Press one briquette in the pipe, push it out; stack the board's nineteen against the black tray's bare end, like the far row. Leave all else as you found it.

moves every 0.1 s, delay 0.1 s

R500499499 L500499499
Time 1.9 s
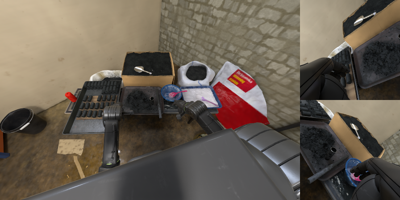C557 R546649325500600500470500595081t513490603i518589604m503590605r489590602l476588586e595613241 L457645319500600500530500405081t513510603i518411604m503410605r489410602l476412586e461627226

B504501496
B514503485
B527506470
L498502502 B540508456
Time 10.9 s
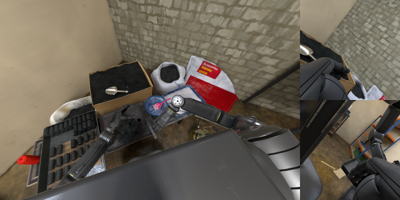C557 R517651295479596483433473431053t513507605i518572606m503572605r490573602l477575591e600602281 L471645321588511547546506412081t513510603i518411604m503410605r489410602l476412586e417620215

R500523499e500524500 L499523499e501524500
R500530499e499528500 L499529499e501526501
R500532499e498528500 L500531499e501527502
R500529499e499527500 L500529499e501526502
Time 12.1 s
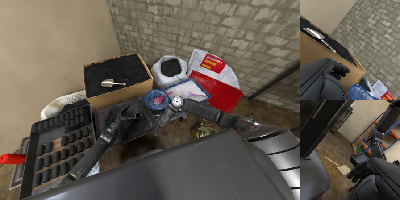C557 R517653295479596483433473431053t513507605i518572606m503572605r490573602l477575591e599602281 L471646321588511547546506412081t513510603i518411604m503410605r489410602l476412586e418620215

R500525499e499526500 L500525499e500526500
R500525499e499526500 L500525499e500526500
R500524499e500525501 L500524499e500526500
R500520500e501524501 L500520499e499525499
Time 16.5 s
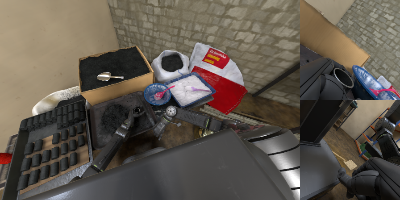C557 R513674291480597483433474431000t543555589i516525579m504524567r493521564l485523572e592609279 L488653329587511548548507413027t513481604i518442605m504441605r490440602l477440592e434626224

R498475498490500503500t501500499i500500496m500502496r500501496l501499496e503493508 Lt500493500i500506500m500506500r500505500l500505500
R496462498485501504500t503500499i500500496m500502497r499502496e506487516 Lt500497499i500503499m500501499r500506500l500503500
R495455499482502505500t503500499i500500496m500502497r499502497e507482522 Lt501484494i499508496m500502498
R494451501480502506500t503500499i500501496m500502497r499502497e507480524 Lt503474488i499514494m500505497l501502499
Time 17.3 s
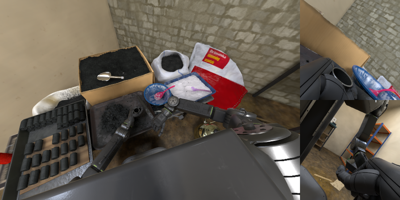C557 R510649290470583453434447447000t548555586i516526569m504529558r493525556l485522568e595600289 L488652329587511549548506413000t514464600i517456603m503457602r490454602l477450591e435626223

R490442511480505505500i500501496 L489455499500487500500t501483492i499509496
R489442513480506505500i500502497m500503497r499502497 L473460502500484500500
R487443514481506505500i500502497 L457472504500481500500
R484444514482507504500i500502497m499502497 L446486507500480499500
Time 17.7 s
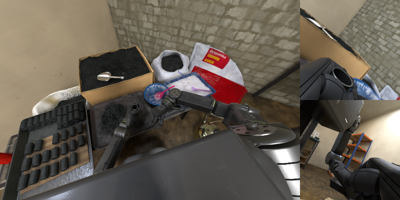C557 R506626295461566436435431469000t551556584i516528563m505532556r493525555l485522568e596597293 L482638330578511562562506422000t514466600i517457602m503458602r490455602l477451591e446627212

R481444513483507504500i500502497m498502496 L442493508501480499500
R477445510483508504500 L441497508501480500500
R474447508484508504500 L441498508500480500500
R469449505484509503500 L442499508500481500500t500483493i500508497l501503499
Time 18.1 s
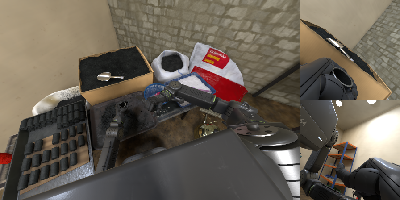C557 R500608299454551427435425488000t551556584i516530560m504531556r493525555l485522568e594597294 L464635332563511577576506436000t514466600i517457602m503458602r490455602l477451591e452627210

R466451503484509502500e481516500 L445502508500482500500
R463453502484509502500e476522497 L459511506500486500500
R460455501485510502500e470525496 L476520504
R458457500485511502500 L490524502500496500500
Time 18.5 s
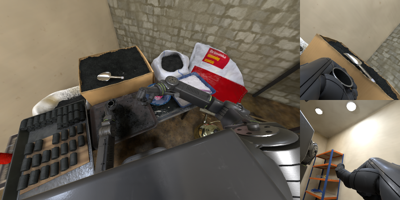C557 R488590300446535424437423510000t551556584i516530560m504531556r492525554l485522568e588601295 L445636335546511588588506453000t514466601i517456602m503458602r490455602l477452591e457627213

R456459500485511501500i501502497m502503498 L497524500
R454462500485511501500 L499522499t500484493
R452464501485512500500i500502497m502503498 L500521499e491501505
R450467502485513500500i500502497m501503497 L500520500
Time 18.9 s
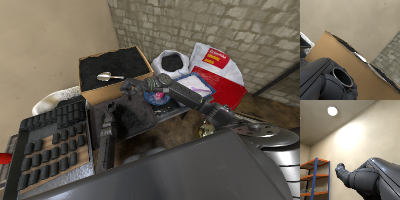C557 R471574301435518426440427534000t551556584i517532557m505532556r493526554l485522568e575605299 L442645336543511590590506456000t514466601i517456602m503458602r490455602l477452591e456627215

R448470504485513499500i500502498l500500499 L500519499
R448474507485514498500i501502498m499502496l500500498 L500515499
R448478510485514498500 L500512499t503478490i499512496m500502500r500502500l500500501
R451482514485515497500
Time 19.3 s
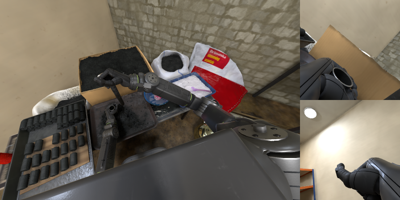C557 R453563303425506434446437556000t551556584i517534554m505533556r492526554l485522566e564601307 L443651336543511590590506456000t514466601i517456603m503458602r490455602l477452591e453627217

R453485518485515496500
R457488524485515495500e473459531
R462491528486515495500e473461526 Lt502481492i502511495r500501500
R468494530487514494500e476466520 Lt502482493i502511496
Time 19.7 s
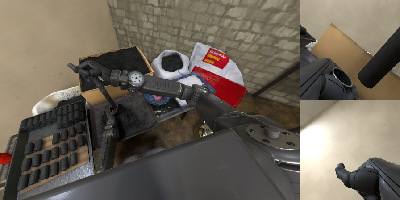C557 R438558308417498445453450573000t551556584i518535554m505532555r492526554l484522566e556592315 L443653336543511590590506456000t514466601i514456603m503459602r490456602l476450592e453627217

R476497528489512495500e481470515 Lt502483493i502510496m500499500r500501500
R485498520493508496500e489480509 Lt502483494i502509497
Re495489505 Lt501484494m500499501
hold
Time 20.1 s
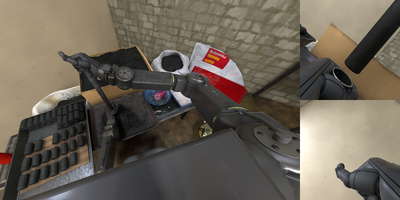C557 R429556318410495457461464585000t551556584i518535554m505532555r492526553l484522566e549582320 L443653336543511590590506456000t514467601i515456603m503459602r490457602l476450592e453627217

hold
R501500500501501499500
Li501509497
hold
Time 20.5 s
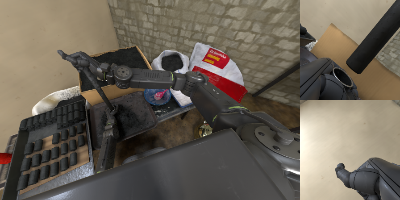C557 R428556319409496458462465586000t551556584i518535554m505532555r492526553l484522566e549581321 L443652336543511590590506456000t514467601i516456604m503458603r490458602l477450592e453627217

R500499499 Lt501485495
hold
hold
hold
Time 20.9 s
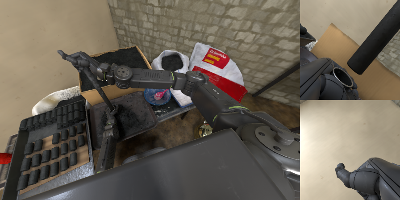C557 R428556319409497459462465586000t551556584i518535554m505532555r492526553l484522566e549581321 L443653336543511590590506456000t514467602i518456604m503458603r490458602l477450592e453627217

hold
Lt501485495i499508497
hold
Lt501486495
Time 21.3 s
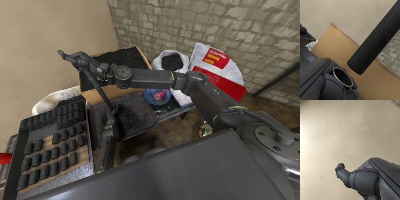C557 R428556319409497459462465586000t551556584i518535554m505532555r492526553l484522566e549581321 L443653336543511590590506456000t514468602i517456604m503458603r490458602l477450592e453627217

hold
hold
Lt501484495i500509497
hold
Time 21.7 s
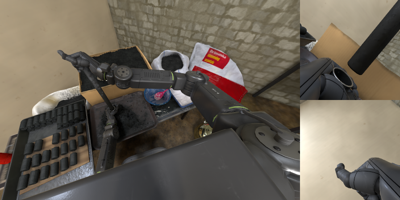C557 R428556319409497459462465586000t551556584i518535554m505532555r492526553l484522566e549581321 L443653336543511590590506456000t514467601i517456604m503458603r490458602l477450592e453627217

hold
hold
Lt501485495i500509497r500501500
hold
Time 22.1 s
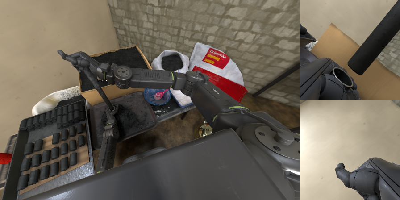C557 R428556319409497459462465586000t551556584i518535554m505532555r492526553l484522566e549581321 L443653336543511590590506456000t514468602i517455604m503458603r490458602l477450592e453627217

Lt501486495i499508497
hold
Lt500487496i499508497m500499500
Lt501486495i500509497
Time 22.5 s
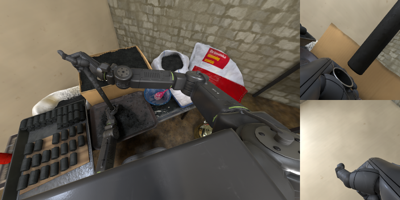C557 R428556319409497459462465586000t551556584i518535554m505532555r492526553l484522566e549581321 L443653336543511590590506456000t514467602i517455604m503458603r490458602l477450592e453627217

Lt501485495m501500500
Lm500501500
Li500510496
hold
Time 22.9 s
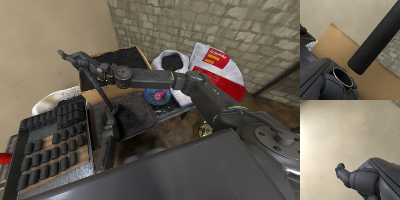C557 R428556319409497459462465586000t551556584i518535554m505532555r492526553l484522566e549581321 L443653336543511589590506456000t514467602i517455604m504458603r490458602l477450592e453627217

hold
hold
Li499508497
hold
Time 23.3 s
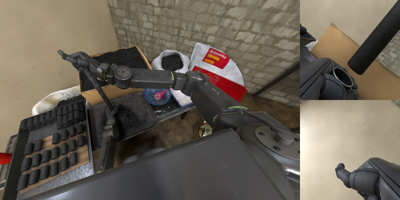C557 R428556319409497459462465586000t551556584i518535554m505532555r492526553l484522566e549581321 L443653336543511590590506456000t514468602i518456604m503458603r490458602l477450592e453627217

hold
hold
hold
hold
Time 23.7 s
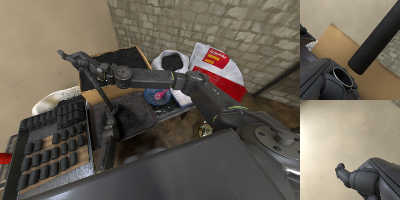C557 R428556319409497459462465586000t551556584i518535554m505532555r492526553l484522566e549581321 L443653336543511590590506456000t514467602i518456604m503458603r490458602l477450592e453627217

hold
hold
hold
hold
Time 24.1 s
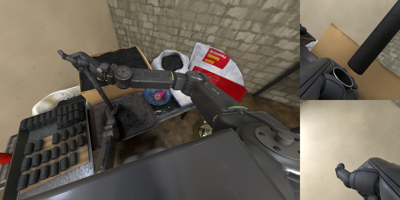C557 R428556319409497459462465586000t551556584i518535554m505532555r492526553l484522566e549581321 L443653336543511590590506456000t514467602i518456604m503458603r490458602l477450592e453627217

hold
hold
hold
hold
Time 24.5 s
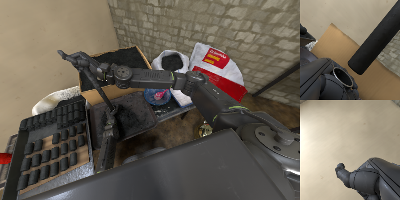C557 R428556319409497459462465586000t551556584i518535554m505532555r492526553l484522566e549581321 L443653336543511590590506456000t514467602i518456604m503458603r490458602l477450592e453627217

hold
hold
hold
R497503504
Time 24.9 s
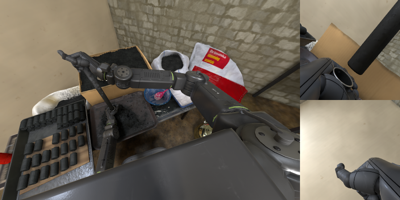C557 R428556319409497459462465586000t551556584i518535554m505532555r492526553l484522566e549581321 L443653336543511590590506456000t514467602i518456604m503458603r490458602l477450592e453627217

R493508509
R493512509
R496514506
R499517501
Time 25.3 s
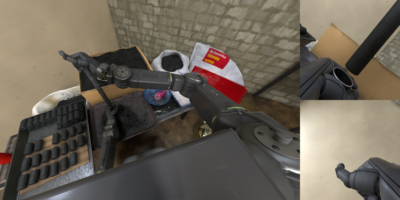C557 R426559322409497459462464586000t551556584i518535554m505532555r492526553l484522566e547583320 L443653336543511590590506456000t514467602i518456604m503458603r490458602l477450592e453627217

R501520499m500503498
R503524498501500501500m499503498
R505526497
R506527496501500502500m499502497
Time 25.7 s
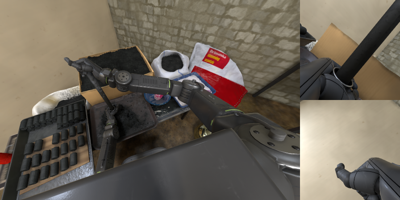C557 R426567322409496459463464585000t551556584i518535554m504533556r492526554l484522566e547594314 L443653336543511590590506456000t514467602i518456604m503458603r490458602l477450592e453627217

R506524495501500502500m500502496
R505521496501500502500
R504516497
R502510498
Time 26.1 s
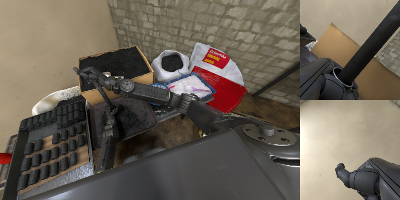C557 R428574321409495458463462585000t551556584i518535554m504532555r492526553l484522566e547603307 L443653336543511589590506456000t514467602i518456604m503458603r490458602l477450592e453627217

hold
hold
hold
hold
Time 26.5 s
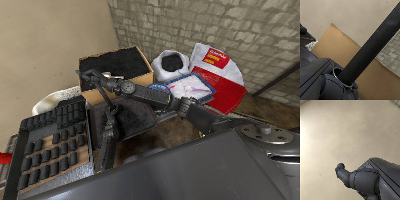C557 R428576321409496458463461585000t551556584i518535554m504532555r492526553l485522566e547604305 L443653336543511590590506456000t514467602i518456604m503458603r490458602l477450592e453628217

hold
R500490499 L500493500
R500477499 L500485500
R500463498 L500474499
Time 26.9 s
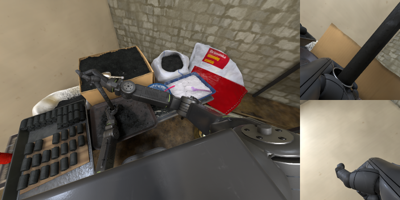C557 R428576321409496458463461585000t551556584i518535554m504532555r492526554l485522566e547603307 L443653336543511590590506456000t514467602i518456603m503458603r490458602l477450592e453628217

R501455494 L500467496
R501458484500500501500e501462525 L500472485
R501468474 L500480474
R501480465 L500490465
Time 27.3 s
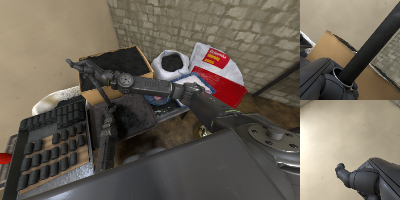C557 R428561318409494459464462585000t551556584i518535554m504532555r492526553l484522566e548588317 L443642333543511590590506456000t514468602i518456603m503458603r490458602l477450592e457627210

R501489461 L501495462
R501495460 L501499461
R500499461 L501501462
R500508466 L501509466
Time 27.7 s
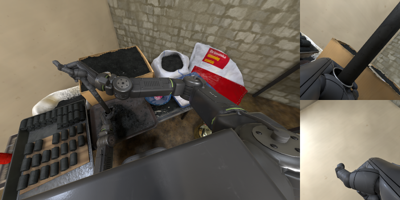C557 R429557307409494459464462585000t551556584i518535554m504532555r492526553l484522566e547585319 L443641322543511590590506456000t514468602i518456603m503458603r490458602l477450592e457625201

R500517473 L501518473
R501524483 L500525484
R501526492 L500526492
R501523497 L500522498e488502505
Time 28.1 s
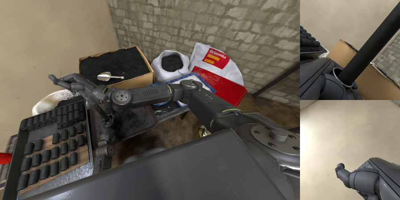C557 R429562297409494459464462585000t551556584i518535554m504532555r492526553l484522566e546590316 L443646312543511590590506456000t514468602i518456603m503458603r490458602l477450592e455623193

R501518499 L501516499
R500516499 L500509500
R500516500
R500516500 Lt500486495
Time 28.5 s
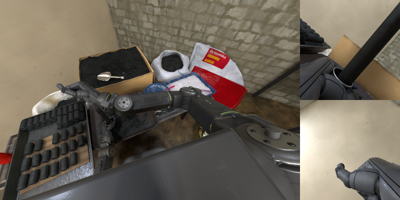C557 R429570296409494459464462585000t551556584i518535554m504532555r492526553l484522566e547596312 L443652312543511590590506456000t514468602i518456603m503458603r490458602l477450592e452623194

R501514500
hold
R501505499
hold
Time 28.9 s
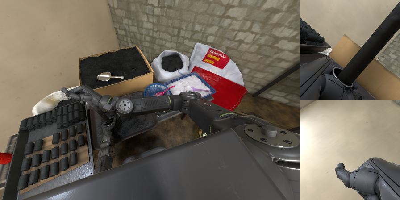C557 R429574296409495458463461585000t551556584i518535554m504532555r492526553l485522566e548599310 L443653312543511590590506456000t514467602i518456603m503458603r490458602l477450592e451624194

hold
hold
hold
R500507500
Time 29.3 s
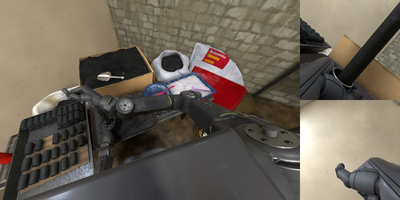C557 R429574296409496458463461584000t551556584i518535554m504532555r492526553l485522566e548599311 L443653312543511590590506456000t514467602i518456603m503458603r490458602l477450592e451624195

R500510500
R500510500
Rm500503497
L500500500t501485495
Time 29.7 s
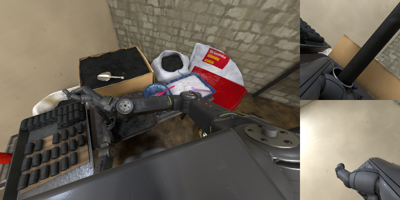C557 R429576297409496458463461584000t551556584i518535554m505533556r492526554l485522566e548600310 L443653312543511590590506456000t514468602i518456603m503458603r490458602l477450592e451624195

Rm500502496
Rm500501495
Rm499501494
Rm499501493
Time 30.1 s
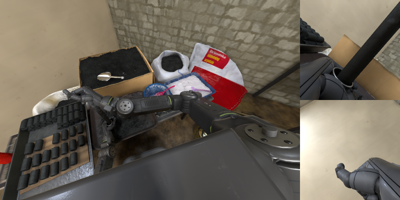C557 R429576297409497458463461584000t551556584i518535554m505533556r493526554l485522566e548599311 L443653312543511590590506456000t514468602i518456603m503458603r490458602l477450592e451624195

R500507500
R500509500
R500510500
Rm500502499
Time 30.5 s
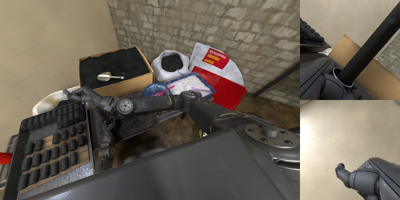C557 R429576297409498458463460584000t551556584i518535554m505532555r493526554l485522566e548599311 L443653312543511590590506456000t514468602i518456603m503458603r490458602l477450592e451624195

Rm499503499l500500499
hold
Ri499501500m498502496l500500499
Ri499501499m498501494
